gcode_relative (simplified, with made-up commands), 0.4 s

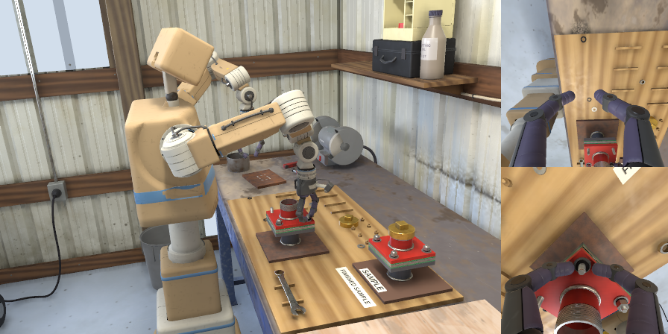R 397 -108 122, 0 0 -100, -71 -70 0, 22, tips 0 -21 130, 0 17 131. L 300 296 242, 0 0 -100, 100 0 0, 27, tips 0 22 146, 0 -21 147. Base. Camera -5 -1338 740, 17 93 -32, 98 -20 -7

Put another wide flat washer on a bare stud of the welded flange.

T1 G91 G1 X-0.3 Y-0.5 Z1.7 A0.0 B0.0 C0.0 S27.2
T2 G91 G1 X0.0 Y0.0 Z0.0 A0.0 B0.0 C0.0 S26.9
